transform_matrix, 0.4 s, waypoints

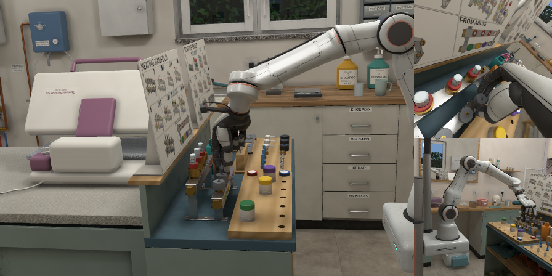R 662 -82 972, 3 5 -100, 39 -92 -3, 33, tips 22 39 176, 34 93 178, 10 94 178, -14 59 85, -31 56 77. Base. Camera 450 1349 1435, 17 -95 -25, -98 -17 -5
matrix: 0.920 0.390 0.029 0.662 0.388 -0.920 0.046 -0.082 0.045 -0.031 -0.998 0.972; gripper: 0.033; thumb: 0.022 0.039 0.176; index: 0.034 0.093 0.178; middle: 0.010 0.094 0.178; ring: -0.014 0.059 0.085; little: -0.031 0.056 0.077
base: 0.000 0.000 0.000

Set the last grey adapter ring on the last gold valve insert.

matrix: 0.593 0.805 0.012 0.661 0.804 -0.593 0.050 -0.082 0.047 -0.020 -0.999 0.973; middle: 0.009 0.094 0.178; ring: -0.014 0.058 0.087; little: -0.030 0.056 0.079
base: 0.000 0.000 0.001
